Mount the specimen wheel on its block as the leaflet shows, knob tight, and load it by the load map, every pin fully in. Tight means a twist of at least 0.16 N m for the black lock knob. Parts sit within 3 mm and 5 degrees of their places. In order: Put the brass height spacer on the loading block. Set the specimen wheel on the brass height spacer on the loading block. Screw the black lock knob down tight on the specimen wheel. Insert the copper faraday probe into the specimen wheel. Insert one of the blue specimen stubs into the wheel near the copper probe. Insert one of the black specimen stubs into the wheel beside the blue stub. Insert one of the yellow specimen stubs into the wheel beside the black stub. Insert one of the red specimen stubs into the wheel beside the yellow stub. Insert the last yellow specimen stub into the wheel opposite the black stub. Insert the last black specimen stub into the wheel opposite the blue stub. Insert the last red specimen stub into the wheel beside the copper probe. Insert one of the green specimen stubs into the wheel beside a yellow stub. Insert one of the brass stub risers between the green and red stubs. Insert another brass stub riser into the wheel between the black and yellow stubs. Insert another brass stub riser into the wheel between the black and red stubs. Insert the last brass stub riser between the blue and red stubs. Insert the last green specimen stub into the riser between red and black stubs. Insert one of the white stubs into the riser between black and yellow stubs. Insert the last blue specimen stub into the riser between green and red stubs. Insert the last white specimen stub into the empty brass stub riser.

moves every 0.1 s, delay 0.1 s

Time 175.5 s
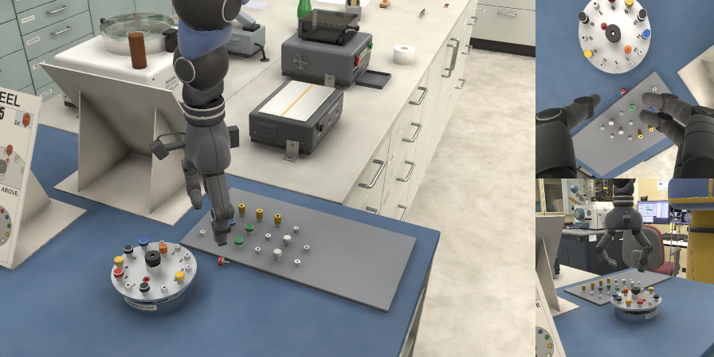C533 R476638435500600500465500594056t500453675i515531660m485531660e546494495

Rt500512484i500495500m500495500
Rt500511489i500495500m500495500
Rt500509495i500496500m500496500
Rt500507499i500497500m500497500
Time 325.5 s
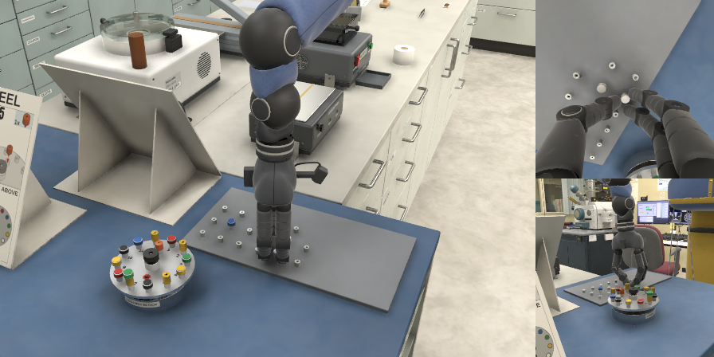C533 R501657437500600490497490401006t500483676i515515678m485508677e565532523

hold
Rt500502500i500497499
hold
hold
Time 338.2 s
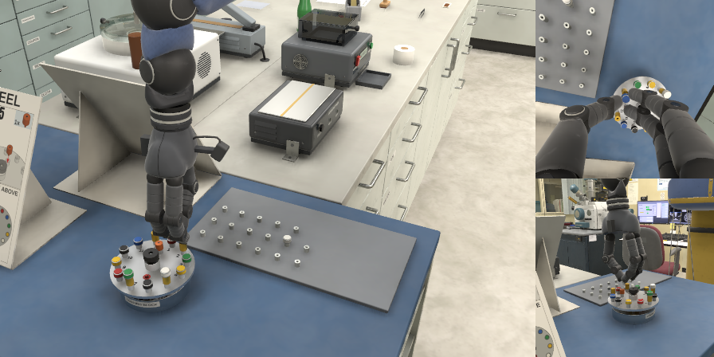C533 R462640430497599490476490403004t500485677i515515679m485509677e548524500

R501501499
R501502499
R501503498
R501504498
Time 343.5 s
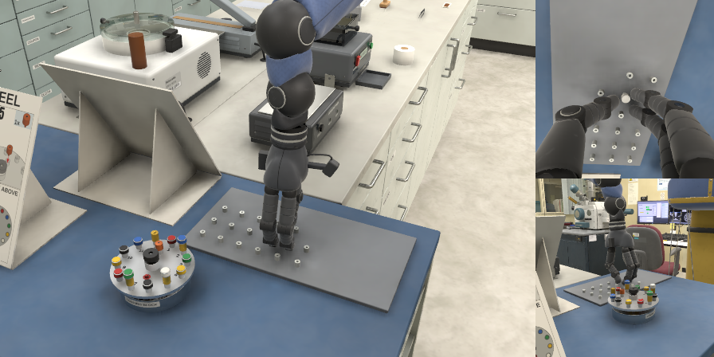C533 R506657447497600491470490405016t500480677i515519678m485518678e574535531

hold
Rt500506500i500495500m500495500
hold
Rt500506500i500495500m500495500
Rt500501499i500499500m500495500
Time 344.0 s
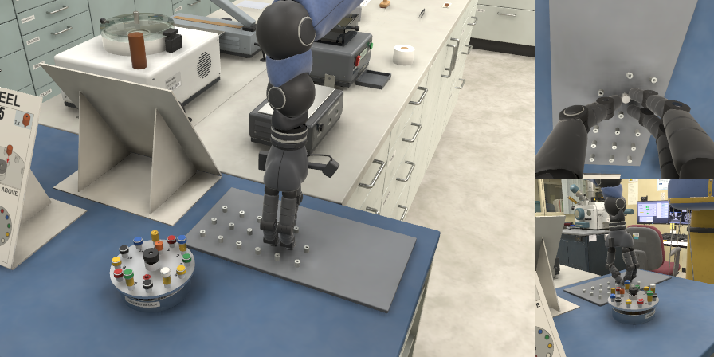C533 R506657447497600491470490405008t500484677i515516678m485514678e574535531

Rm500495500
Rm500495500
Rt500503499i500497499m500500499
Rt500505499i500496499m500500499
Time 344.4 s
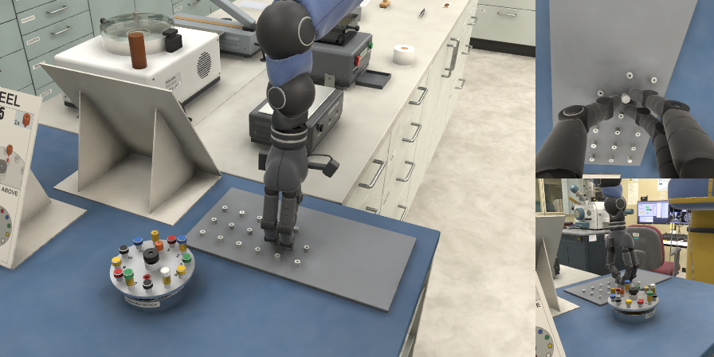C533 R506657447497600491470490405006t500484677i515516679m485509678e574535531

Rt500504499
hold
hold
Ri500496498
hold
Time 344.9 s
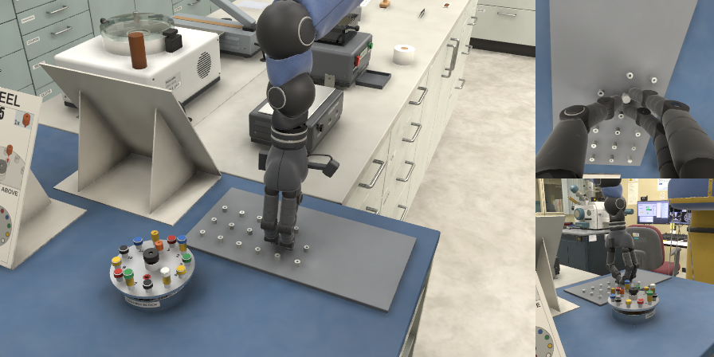C533 R506657447497600491470490405004t500485677i515515679m485509677e574535531

hold
R501495499
R500490499
R498486498
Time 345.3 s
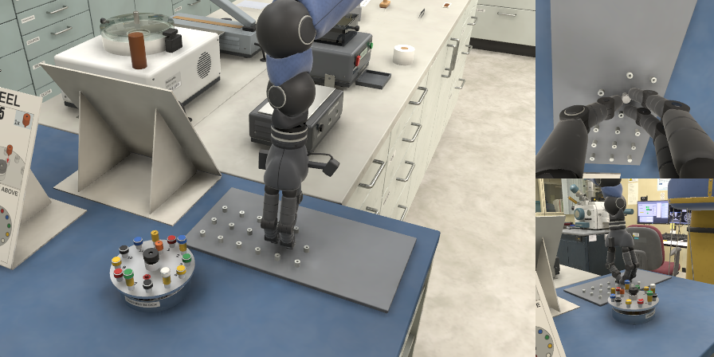C533 R506656447497600491470490405004t500485677i515515678m485509677e574534531

R494483497500501500500
R484480495500504500500
R472478494500507500500e485490487
R463478492500509500500e480487482
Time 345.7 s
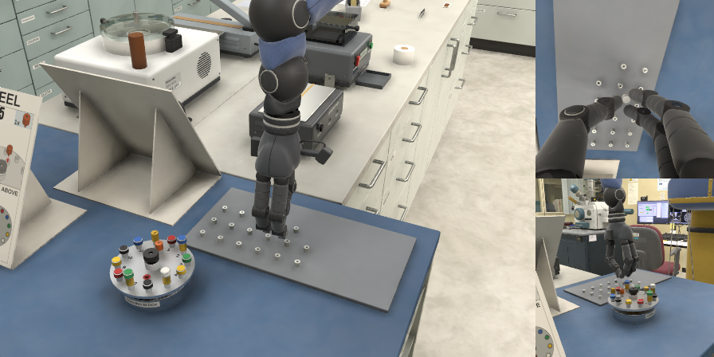C533 R499648445497600491465490407004t500485677i515515678m485509677e571530529

R458478491501510500500
R455478490501511500500
R454478490500511501500
R454481490500511501500
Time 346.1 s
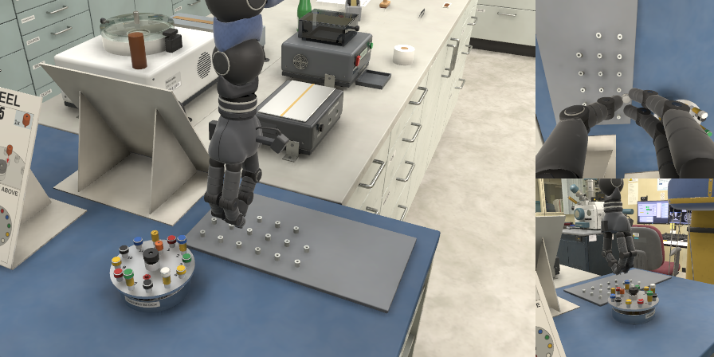C533 R483640442496600491452491413004t500485677i515515678m485509677e563526522

R454486491501511500500
R452491489501511500500e473495462
R453496489501510501500e473487460
R459501491501508501500e478490463
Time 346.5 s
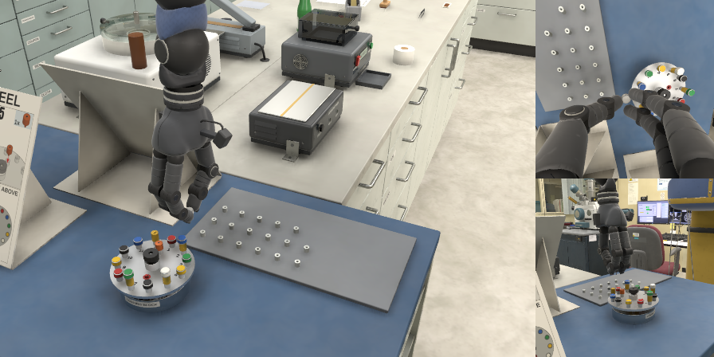C533 R462636439495600492439491421004t500485677i515515678m485509677e553524508

R468504494501506502500e483499470
R483509496
R493508498500501501500
R500505499
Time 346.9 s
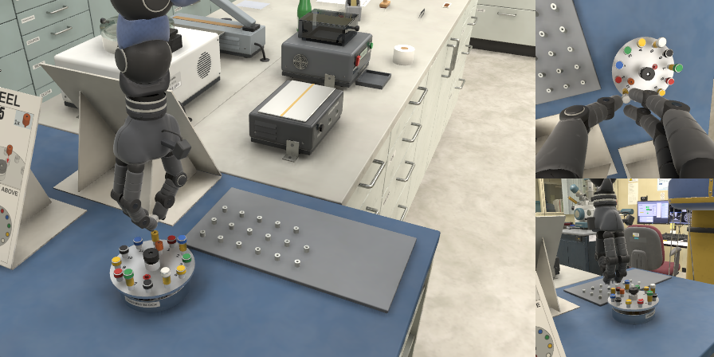C533 R451638436494600493434491426004t500485677i515515678m485509677e546522496

R501502499
hold
hold
hold
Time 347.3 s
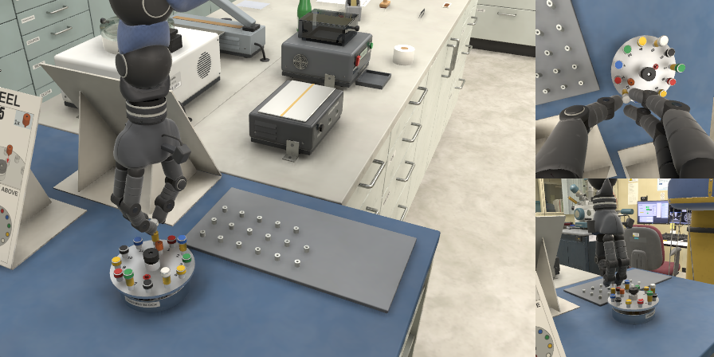C533 R451640436494600493434491426004t500485677i515515678m485509677e546523495

hold
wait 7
R500499498
R500500498
R500501498
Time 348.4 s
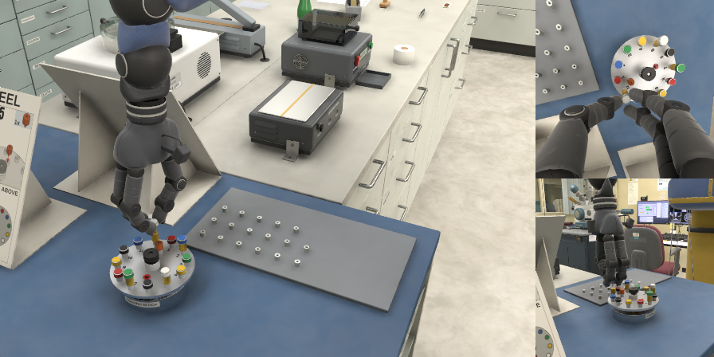C533 R450640436494600493434491426004t500485677i515515678m485509677e546523495

R500502498
R501503499
R501503499
R501503499
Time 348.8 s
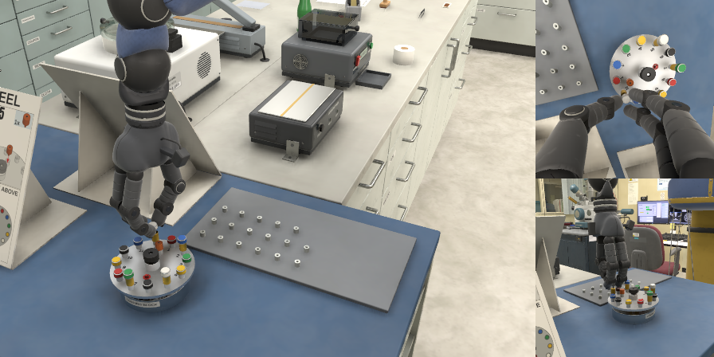C533 R450641436494600493434491426004t500485677i515515678m485509677e545524494

R501504499
R501503499
R501501498
R501500498
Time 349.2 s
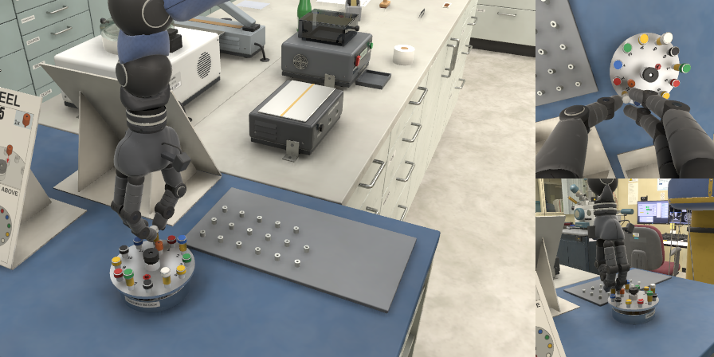C533 R450643436494600493434491426004t500485677i515515678m485509677e545525494

hold
hold
R501499499
Ri500497499
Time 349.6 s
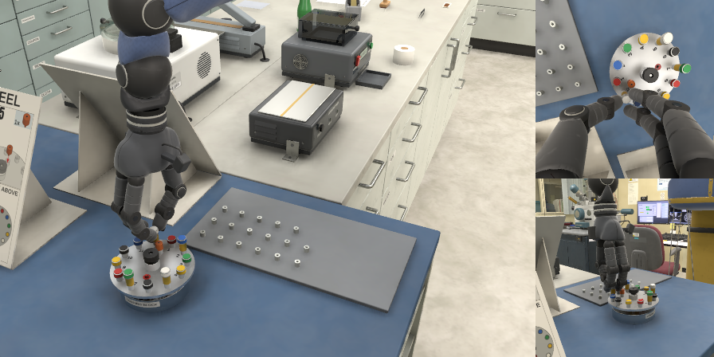C533 R450643436494600493434491426004t500485677i515515678m485509677e545525494

Rt500501500i500499500
Rt500499500i500501500m500501500
Rt500498500i500502500m500503500
Rt500496500i500503500m500504500
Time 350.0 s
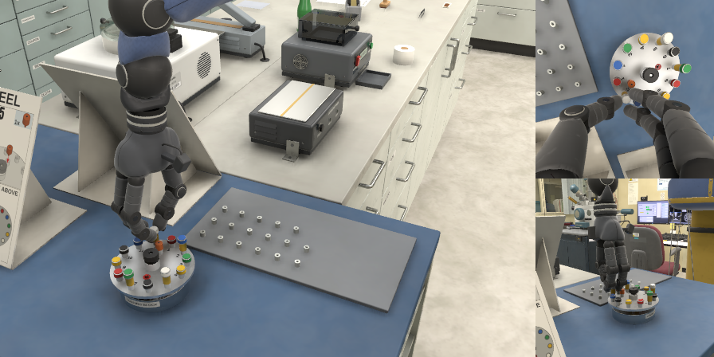C533 R450643436494600493434491426005t500485677i515516678m485509677e545525494

Rt500496500i500504500m500504500
Ri500502500m500505500
Ri500499500m500505501
R501498499i500499500
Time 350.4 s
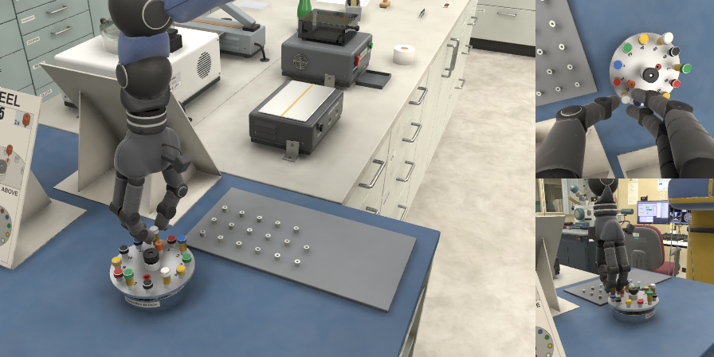C533 R450644436494600493434491426014t500481677i515520678m485514677e545526494

R501495499
R501491499m500502500
R501487499
R501483498m500501500
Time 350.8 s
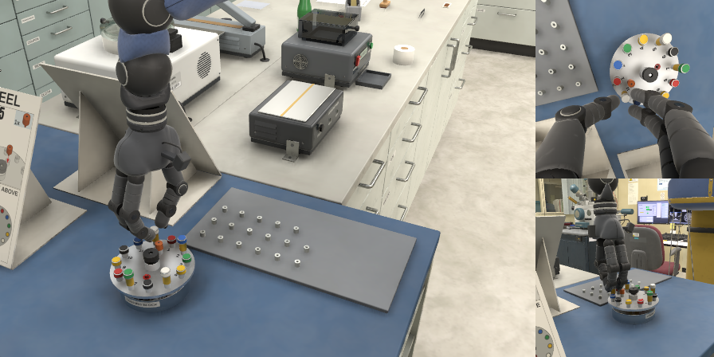C533 R450642436494600493434491426015t500480677i515519678m485517678e545525495

R500479498
R500477499
R501482499
R501488498
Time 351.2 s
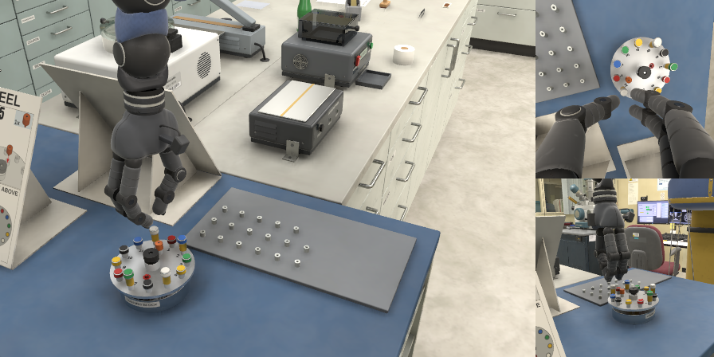C533 R450634436493600493434490426016t500480677i515519678m485518678e546521496

R501494498e498496496
hold
hold
hold
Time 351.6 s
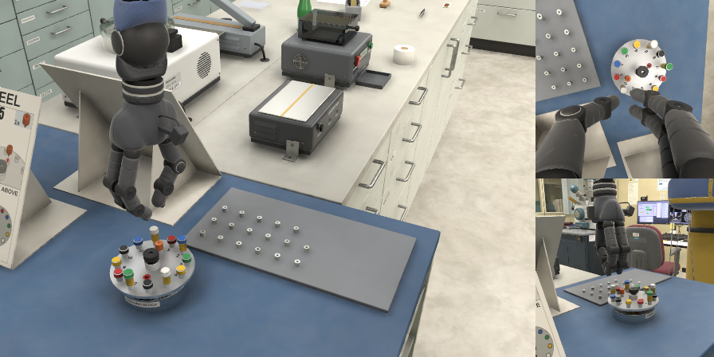C533 R450631436494600493434490426016t500480677i515519678m485518678e546518496

R501494496t500496500i500504500m500504500e497497495
R502489492501500499500t500488500i500512500m500512500e495489490
R502481486503500498500t500480500i500520500m500520500e489478480
R502476482504500497500t500475500i500525500m500525500e487469475
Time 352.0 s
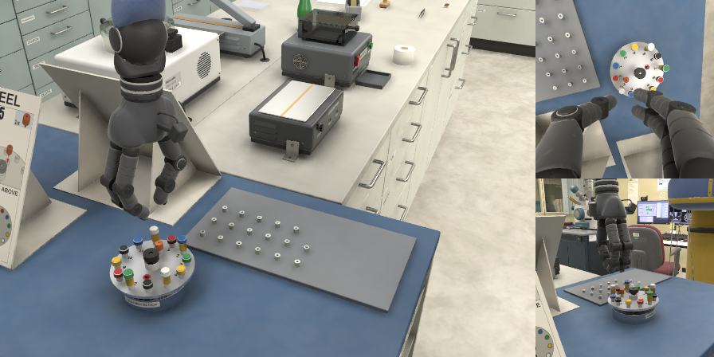C533 R451629434495600494434492426031t500473677i515526678m485525678e545516495

R502472480504500497500t500474500i500527500m500527500e488466472
R503473480504500497500t500474500i500527500m500527500e489468470
R502479485503500497500t500475500i500527500m500527500e492475475
R502487491t500474499i500527499m500527499e494487482
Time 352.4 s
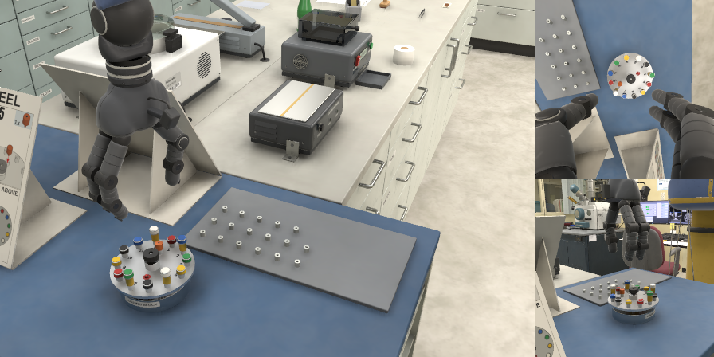C533 R451618427498600499433498425096t500440677i515559679m485558679e541501485

R501493496t500473499i500524499m500527499e496495489
R501497498t500480499i500513500m500515500
Rt500493501i500510500m500510500
Rt500496500
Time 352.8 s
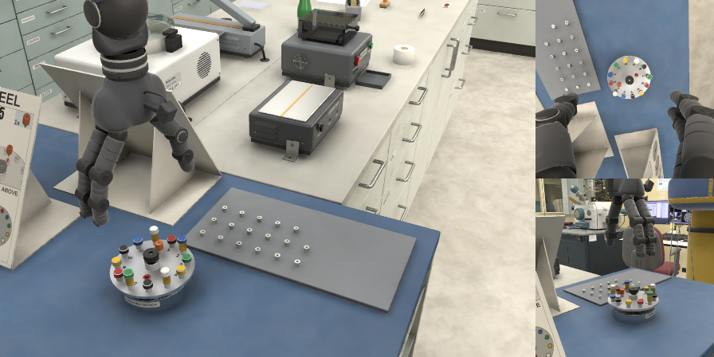C533 R452616426500600500433500426152t500409677i515586679m485588678e540496481

hold
R501498498t500499499i500501500
hold
hold
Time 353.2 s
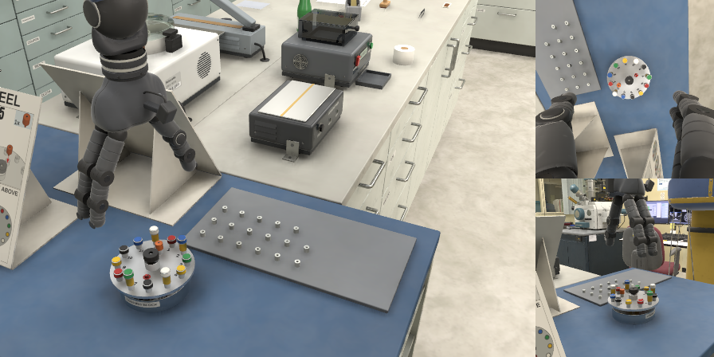C533 R452616425500600500433500425152t500408677i515591678m485591678e540496481

hold
hold
hold
hold
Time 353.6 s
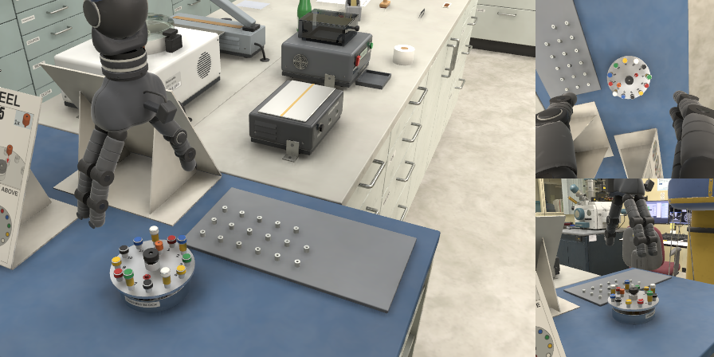C533 R452616425500600500433500425152t500408676i515591678m485591678e540496481

hold
hold
hold
hold
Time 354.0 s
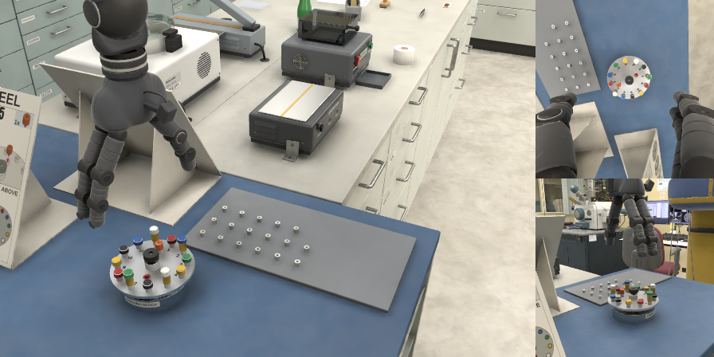C533 R452616425500600500433500425152t500408676i515591678m485591678e540496481

done
